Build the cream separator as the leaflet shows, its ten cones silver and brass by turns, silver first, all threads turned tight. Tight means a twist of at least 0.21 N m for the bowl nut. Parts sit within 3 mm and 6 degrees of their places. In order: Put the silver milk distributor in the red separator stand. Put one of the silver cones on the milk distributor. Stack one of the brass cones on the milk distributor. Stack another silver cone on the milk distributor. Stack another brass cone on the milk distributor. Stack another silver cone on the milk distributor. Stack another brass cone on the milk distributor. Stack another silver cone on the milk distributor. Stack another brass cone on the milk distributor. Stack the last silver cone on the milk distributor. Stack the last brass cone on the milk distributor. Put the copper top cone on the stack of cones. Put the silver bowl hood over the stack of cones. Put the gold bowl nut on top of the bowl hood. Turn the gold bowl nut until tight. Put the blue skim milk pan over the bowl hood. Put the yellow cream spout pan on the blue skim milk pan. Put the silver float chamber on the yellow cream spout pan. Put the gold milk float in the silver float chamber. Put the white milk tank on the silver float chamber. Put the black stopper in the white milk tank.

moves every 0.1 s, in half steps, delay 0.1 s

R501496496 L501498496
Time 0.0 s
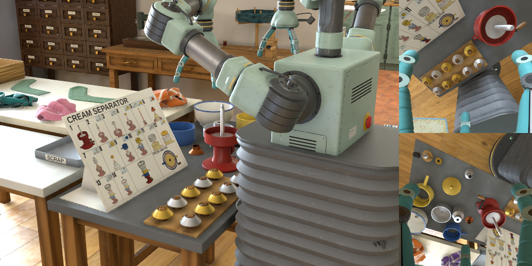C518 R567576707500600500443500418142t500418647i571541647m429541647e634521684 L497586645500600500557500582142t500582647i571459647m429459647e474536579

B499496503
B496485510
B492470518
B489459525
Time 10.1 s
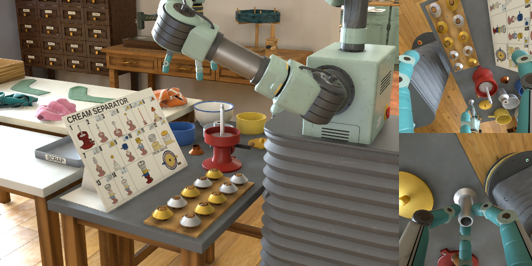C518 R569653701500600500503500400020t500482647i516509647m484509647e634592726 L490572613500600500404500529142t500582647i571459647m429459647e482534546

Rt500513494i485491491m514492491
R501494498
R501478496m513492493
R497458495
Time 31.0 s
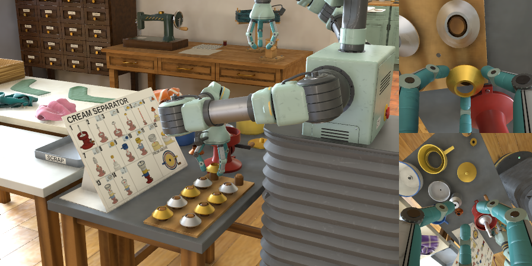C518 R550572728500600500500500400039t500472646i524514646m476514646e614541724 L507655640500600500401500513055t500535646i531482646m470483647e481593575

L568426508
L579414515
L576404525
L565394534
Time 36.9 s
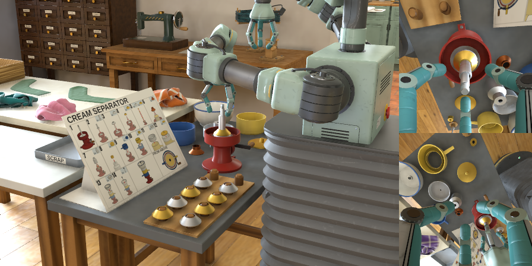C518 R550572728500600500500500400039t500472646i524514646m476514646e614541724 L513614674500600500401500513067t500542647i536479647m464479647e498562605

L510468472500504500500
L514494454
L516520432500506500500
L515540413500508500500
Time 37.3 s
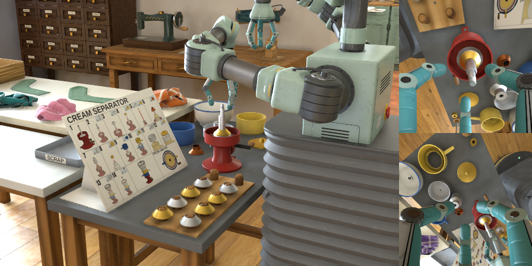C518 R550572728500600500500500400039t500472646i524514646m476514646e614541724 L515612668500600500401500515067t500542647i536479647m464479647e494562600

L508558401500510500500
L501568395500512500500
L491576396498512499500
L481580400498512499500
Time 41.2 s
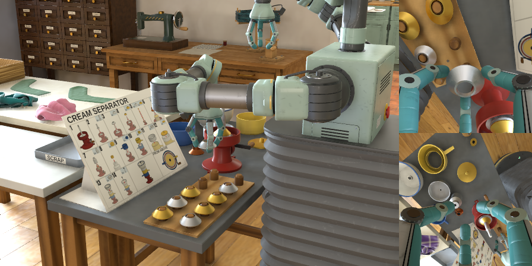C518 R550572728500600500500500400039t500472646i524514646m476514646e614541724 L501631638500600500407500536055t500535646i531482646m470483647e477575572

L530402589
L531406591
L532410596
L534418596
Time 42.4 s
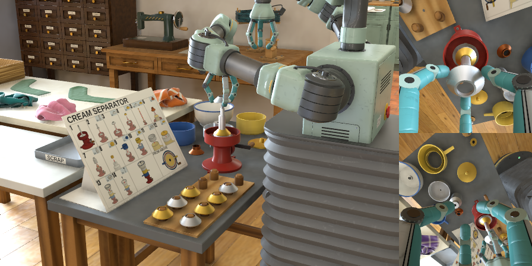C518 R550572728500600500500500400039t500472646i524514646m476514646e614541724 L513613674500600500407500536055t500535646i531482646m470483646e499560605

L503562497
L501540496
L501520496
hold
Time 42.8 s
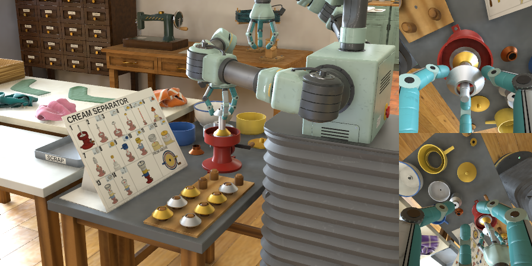C518 R550572728500600500500500400039t500472646i524514646m476514646e614541724 L513622674500600500407500536055t500535646i531482646m470483646e498566605

hold
hold
L501508496
L501518496e502524507
L501528496
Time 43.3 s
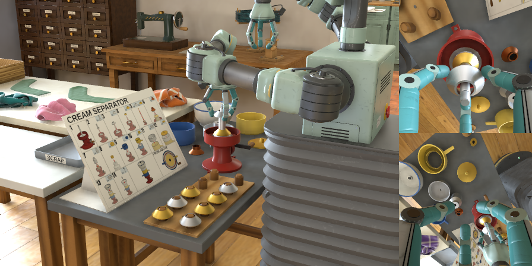C518 R550572728500600500500500400039t500472646i524514646m476514646e614541724 L513623674500600500407500536055t500535646i531482646m470483646e497567605

L501532498
L502540499
L501544498
L503542497
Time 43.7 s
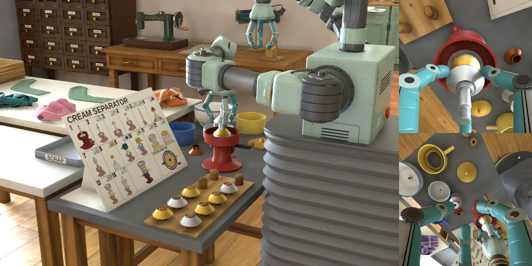C518 R550572728500600500500500400039t500472646i524514646m476514646e614541724 L513629674500600500407500536055t500535646i531482646m470483646e497573605

L501530496
L501516496
hold
hold
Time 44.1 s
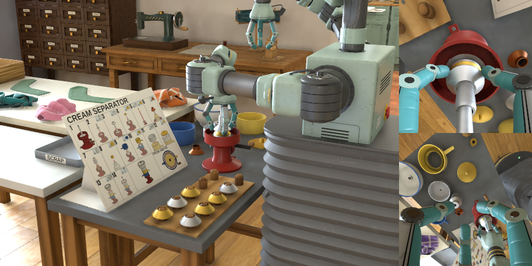C518 R550572728500600500500500400039t500472646i524514646m476514646e614541724 L513635674500600500407500536055t500535646i531482646m470483646e497576605

hold
Li498501500m501501500
Lt500499500i499500500
Lt500501500i501500500m499500500
Lt500503500i502499500m498499500
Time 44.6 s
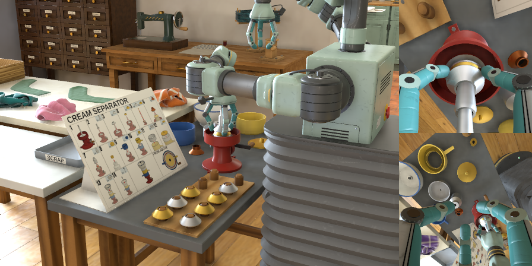C518 R550572728500600500500500400039t500472646i524514646m476514646e614541724 L513635674500600500407500536056t500536646i531482646m469483647e497576605

Lt500504500i503498500m497498500
Lt500505500i504497500m495497500
Li503498500m496497500
hold
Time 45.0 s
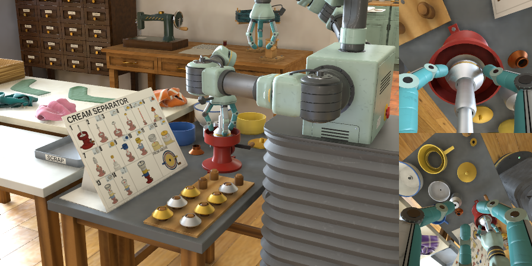C518 R550572728500600500500500400039t500472646i524514646m476514646e614541724 L513635674500600500407500536064t500540646i535480646m466481647e497576605

hold
hold
L501494498
L503480497
L503460497
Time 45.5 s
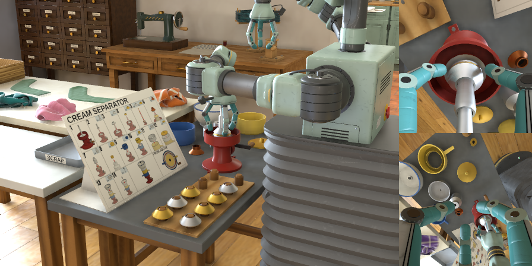C518 R550572728500600500500500400039t500472646i524514646m476514646e614541724 L513634674500600500407500536067t500541646i536479646m464479647e497575605

L503434497
L501412498
L501402498
L501404496
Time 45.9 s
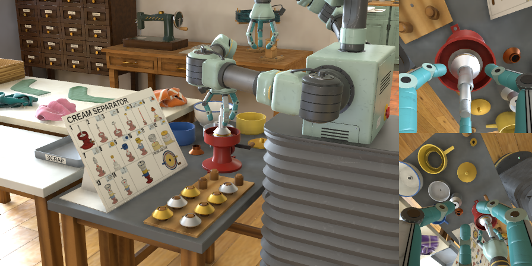C518 R550572728500600500500500400039t500472646i524514646m476514646e614541724 L513621674500600500407500536067t500541646i536479646m464479647e498566605

L503422490
L505444483
L506470462
L509494442
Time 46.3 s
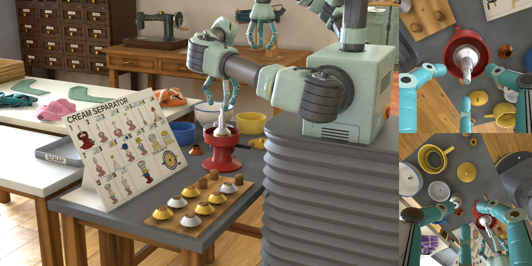C518 R550572728500600500500500400039t500472646i524514646m476514646e614541724 L514611672500600500407500536067t500541646i536479646m464479647e497558603

L506516417
L502534399e441542428
L495548387
L490556383
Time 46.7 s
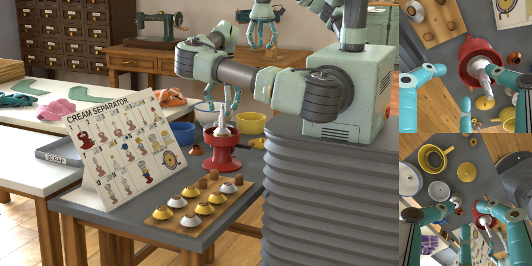C518 R550572728500600500500500400039t500472646i524514646m476514646e614541724 L514616656500600501407500536067t500541646i536479646m464479647e487564591

L484562384
L477566386
L467568390
L462570395
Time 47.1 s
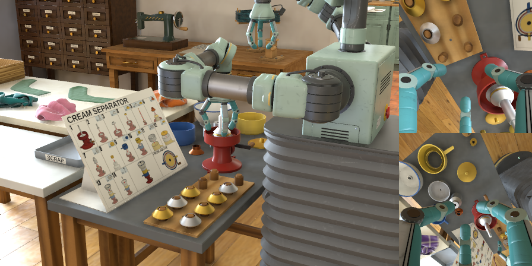C518 R550572728500600500500500400039t500472646i524514646m476514646e614541724 L509627637500600501407500536067t500541646i536479646m464479647e478573574

L455570397
L450574402
L444576406
L439576411
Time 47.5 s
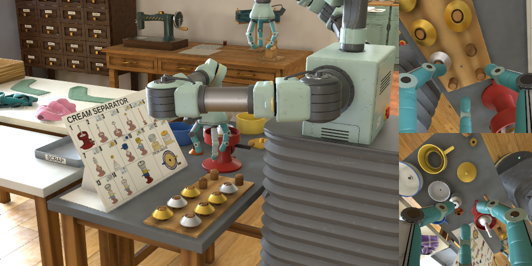C518 R550572728500600500500500400039t500472646i524514646m476514646e614541724 L500640620500600500407500536067t500541646i536479646m464479647e474581555

L437576419
L439576428
L449572445
L462564463
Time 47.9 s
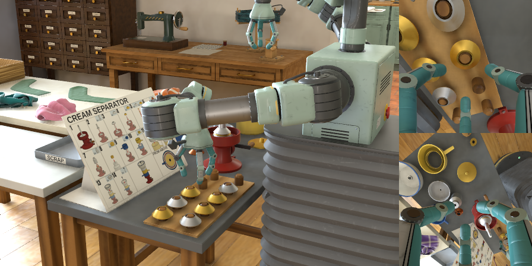C518 R550572728500600500500500400039t500472646i524514646m476514646e614541724 L490654608500600500407500536067t500541646i536479646m464479647e474588540

L479554480
L490542491
L497526497
L501510498
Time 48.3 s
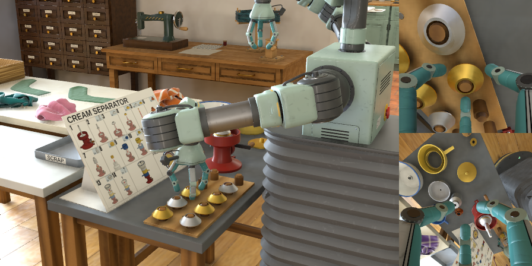C518 R550572728500600500500500400039t500472646i524514646m476514646e614541724 L487662606500600500407500536067t500541646i536479646m464479647e474592537

hold
hold
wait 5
Lt500495500i496502500m504502500
hold
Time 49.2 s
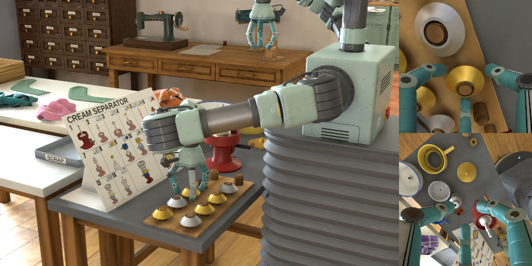C518 R550572728500600500500500400039t500472646i524514646m476514646e614541724 L487662606500600500407500536066t500541646i535480646m465480647e475593537

Lt500495500i496502500m504502500
Lt500495500i496502500m504503500
Lt500495500i496502500m504503500
Lt500499500i499501500m501501500
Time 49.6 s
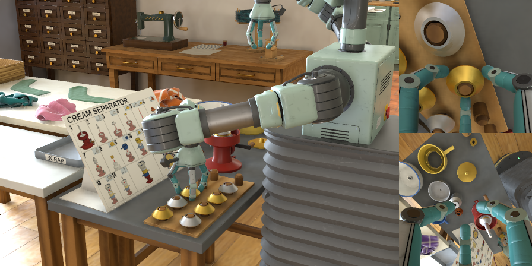C518 R550572728500600500500500400039t500472646i524514646m476514646e614541724 L487662606500600500407500536055t500535647i531482647m469482647e475593537

Lt500499499i498502499m503501499
hold
L501488498i498501499
L501474498
L503456503t500498500m502501500
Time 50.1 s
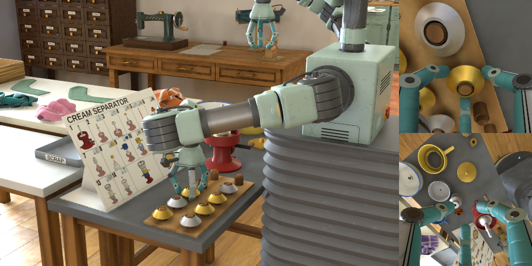C518 R550572728500600500500500400039t500472646i524514646m476514646e614541724 L487662606500600500407500536055t500535646i531483646m469482646e474592537

L506442510
L512430526
L520418549
L527410569
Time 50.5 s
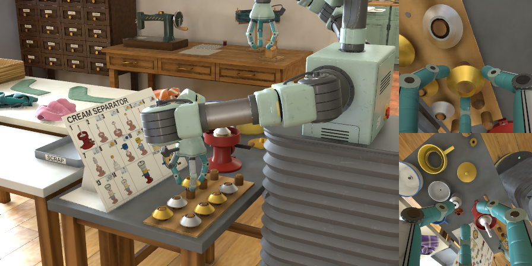C518 R550572728500600500500500400039t500472646i524514646m476514646e614541724 L488652609500600500407500536055t500535646i531482646m469482647e473585541

L534406584
L536406590
L539408595m502502499
L538410597
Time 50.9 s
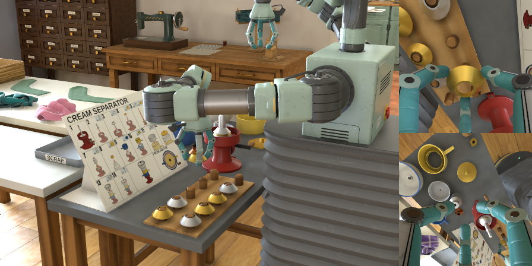C518 R550572728500600500500500400039t500472646i524514646m476514646e614541724 L493636623500600500407500536055t500535646i531482646m469482647e474576558

L538412597
L540416600
L539418602
L540420604
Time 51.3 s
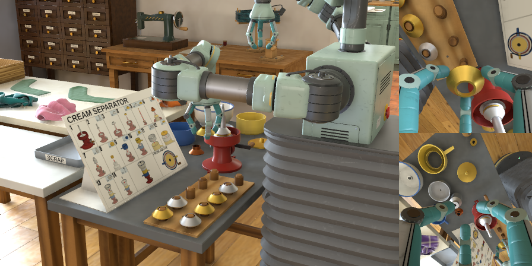C518 R550572728500600500500500400039t500472646i524514646m476514646e614541724 L500622641500600500407500536055t500535646i531482646m469482646e479566576

L540424604e557452604
L540432604e564458602
L541440602e572466604
L537454593e571470591
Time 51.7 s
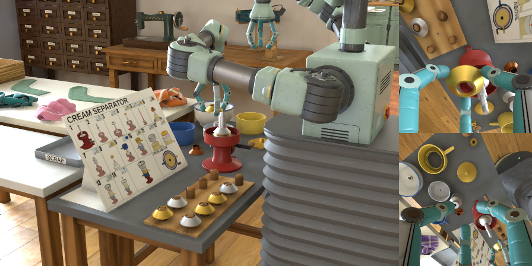C518 R550572728500600500500500400039t500472646i524514646m476514646e614541724 L507609659500600500407500536055t500535646i531482646m469482646e490557594

L533474577
L522502556
L514526533
L507550514
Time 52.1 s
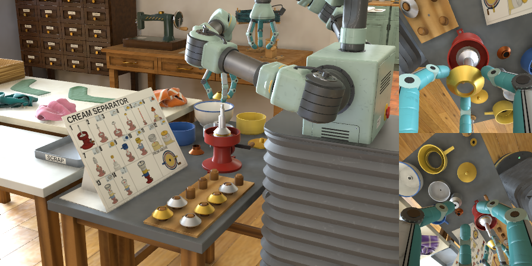C518 R550572728500600500500500400039t500472646i524514646m476514646e614541724 L513606673500600500407500536055t500535646i531482646m469482646e499556604

L503568505
L502572499
L503562497
L501542496
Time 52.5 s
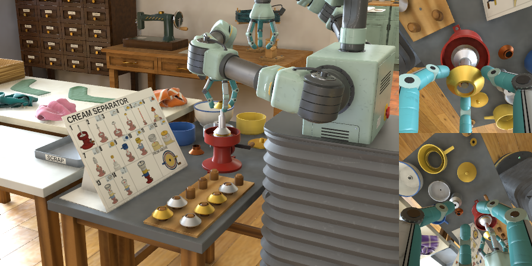C518 R550572728500600500500500400039t500472646i524514646m476514646e614541724 L513618674500600500407500536055t500535646i531482646m469482646e498564605

hold
hold
hold
hold
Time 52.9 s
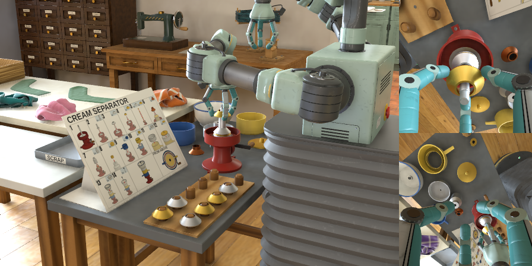C518 R550572728500600500500500400039t500472646i524514646m476514646e614541724 L513622674500600500407500536055t500535646i531482646m469482646e498566605

hold
L501508496
L501518496
L501528496
L501534496
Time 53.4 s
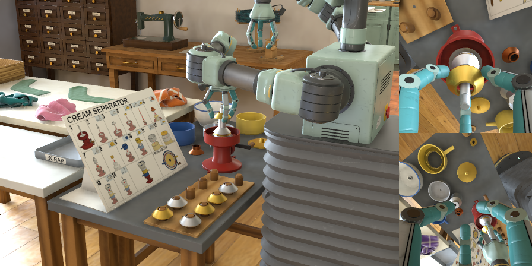C518 R550572728500600500500500400039t500472646i524514646m476514646e614541724 L513625674500600500407500536055t500535646i531482646m469482646e497568605

L501542496
L501546496
L501540496
L501530496
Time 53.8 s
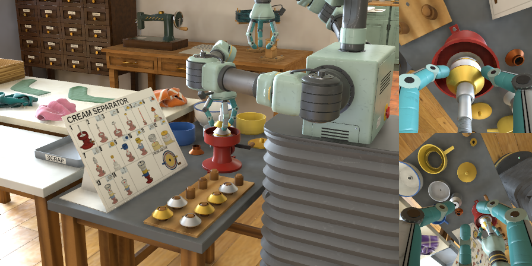C518 R550572728500600500500500400039t500472646i524514646m476514646e614541724 L513633674500600500407500536055t500535646i531482646m469482646e497573605

L501516496
hold
hold
hold
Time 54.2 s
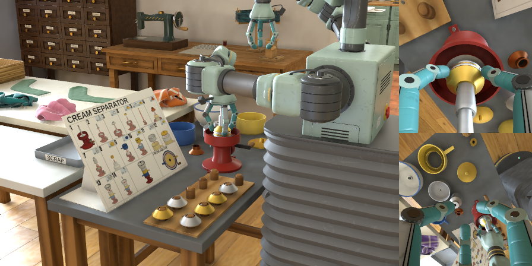C518 R550572728500600500500500400039t500472646i524514646m476514646e614541724 L513635674500600500407500536056t500535646i531482646m469482647e497575605

Li498500500m501501500
Lt500499500i499500500
Lt500501500i501500500m499500500
Lt500503500i502499500m498499500
Lt500504500i503498500m497498500
Lt500505500i504498500m496497500
Lt500504500
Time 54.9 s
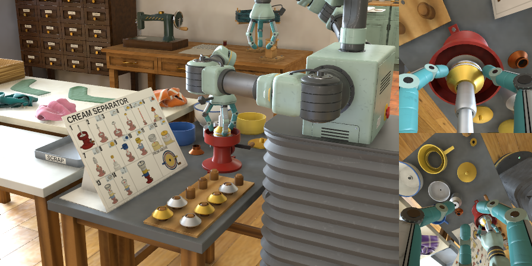C518 R550572728500600500500500400039t500472646i524514646m476514646e614541724 L513635674500600500407500536062t500539647i534480646m466481647e497575605

Lt500503500
hold
Li501499500
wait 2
L501494498
L501480498
L501460498
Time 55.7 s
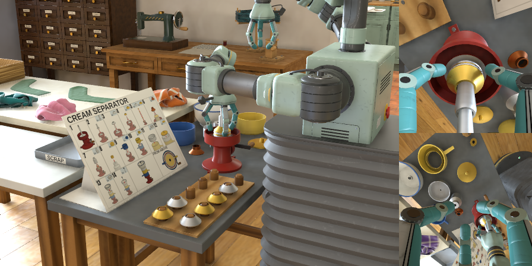C518 R550572728500600500500500400039t500472646i524514646m476514646e614541724 L513635674500600500407500536067t500542647i536479646m464479647e497574605

L501434496
L503414497
L503402497e510442503
L503402497e513442506
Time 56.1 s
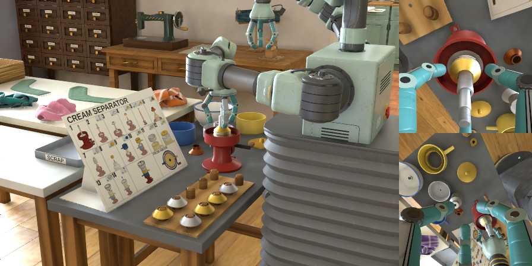C518 R550572728500600500500500400039t500472646i524514646m476514646e614541724 L513624674500600500407500536067t500542647i536479646m464479647e497565605

L502420492
L502442484
L502472468
L503498449
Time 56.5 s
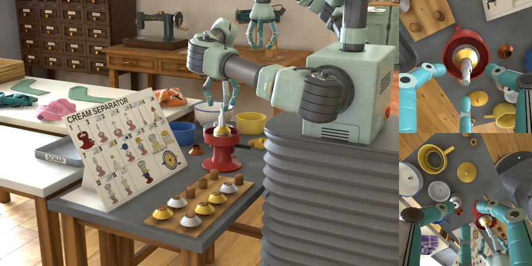C518 R550572728500600500500500400039t500472646i524514646m476514646e614541724 L513611673500600500407500536067t500542647i536479646m464479647e497559603

L503522426
L505542410
L507558396
L508568392
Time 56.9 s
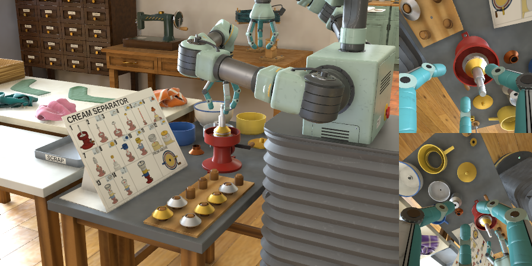C518 R550572728500600500500500400039t500472646i524514646m476514646e614541724 L513615661500600500407500536067t500542647i536479646m464479647e488564592

L507572390
L507576390e457568422
L508578392e466570425
L508582394e471570422
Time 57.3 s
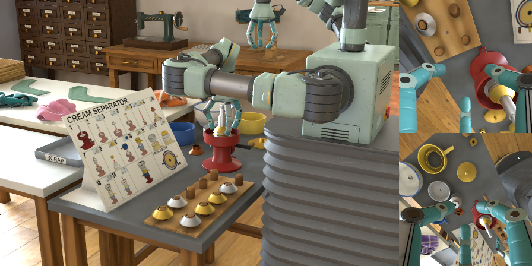C518 R550572728500600500500500400039t500472646i524514646m476514646e614541724 L514628642500600501407500536067t500542647i536479646m464479647e480575578

L507584398e476570419
L506586400
L507588405
L507588411
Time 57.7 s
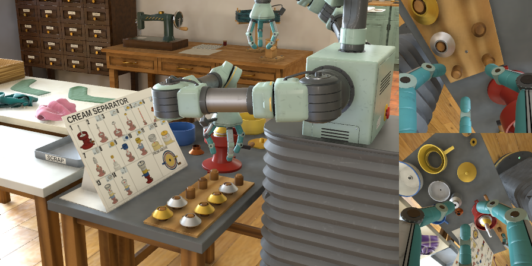C518 R550572728500600500500500400039t500472646i524514646m476514646e614541724 L515643625500600501407500536067t500542647i536479646m464479647e476587564

L505580429
L503572451
L503558474
L501544488
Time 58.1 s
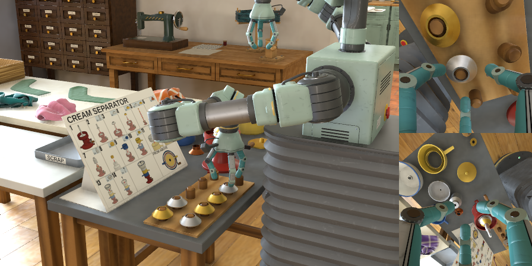C518 R550572728500600500500500400039t500472646i524514646m476514646e614541724 L515657614500600500407500536067t500542647i536479646m464479647e476596555

L501526496
hold
hold
hold
